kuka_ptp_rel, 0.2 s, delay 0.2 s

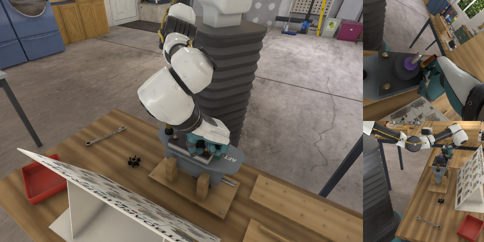R joints 45 30 51 58 -105 -93, 511 -398 192, 0 0 -100, 12 99 0, 7, tips 18 31 106, 19 63 108, 7 43 73, -9 40 64, -21 39 58. Torso joints 450. Base. Camera 797 -609 562, -71 35 -61, 44 90 1

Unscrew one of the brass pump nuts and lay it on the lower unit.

PTP_REL {A1 -9.18, A2 3.31, A3 13.25, A4 4.06, A5 8.90, A6 18.18}
GRIP(7.8)
